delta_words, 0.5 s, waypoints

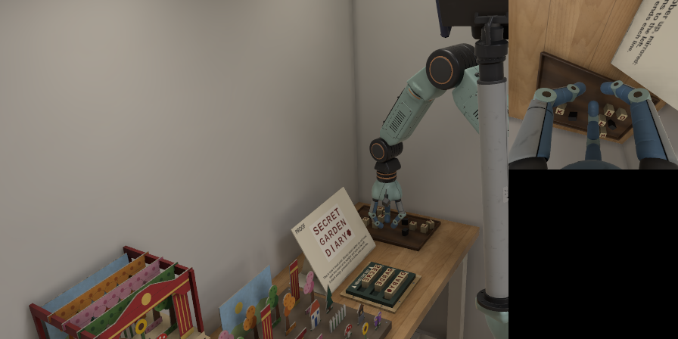R 329 874 1544, 0 100 0, -72 0 69, 28, tips 0 -22 146, 19 11 146, -19 11 146. Base. Camera 943, -4 39 92, 99 10 0

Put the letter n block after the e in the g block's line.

R right 10 down 3 away 138 cw 35 open 1t500500500i500501500m500500500
